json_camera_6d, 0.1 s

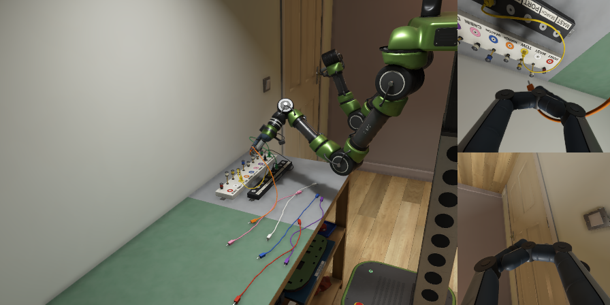R 557 -436 2012, -12 18 98, -99 3 -13, 0, tips 0 -17 145, 12 -21 97, -12 20 147. L 113 -6 1601, -53 69 49, -23 44 -87, 0, tips 0 9 146, 12 21 97, -12 -10 144. Base. Camera 1624, -7 -92 -39
{"right": {"position": [0.557, -0.436, 2.012], "rotation": [0.049, 0.983, -0.176, -0.991, 0.026, -0.130], "gripper": 0.000, "thumb": [0.000, -0.017, 0.145], "index": [0.012, -0.021, 0.097], "middle": [-0.012, 0.020, 0.147]}, "left": {"position": [0.113, -0.006, 1.601], "rotation": [0.815, 0.574, 0.080, -0.225, 0.441, -0.869], "gripper": 0.000, "thumb": [0.000, 0.009, 0.146], "index": [0.012, 0.021, 0.097], "middle": [-0.012, -0.010, 0.144]}, "base": [0.000, 0.000, 0.000]}

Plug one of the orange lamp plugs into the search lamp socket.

{"right": {"position": [0.557, -0.436, 2.012], "rotation": [0.049, 0.983, -0.176, -0.991, 0.026, -0.130], "gripper": 0.000, "thumb": [0.000, -0.017, 0.145], "index": [0.012, -0.021, 0.097], "middle": [-0.012, 0.019, 0.146]}, "left": {"position": [0.101, -0.001, 1.671], "rotation": [0.806, 0.583, -0.096, -0.334, 0.316, -0.888], "gripper": 0.000, "thumb": [0.000, -0.002, 0.141], "index": [0.012, 0.021, 0.098], "middle": [-0.012, 0.007, 0.136]}, "base": [0.000, 0.000, 0.000]}
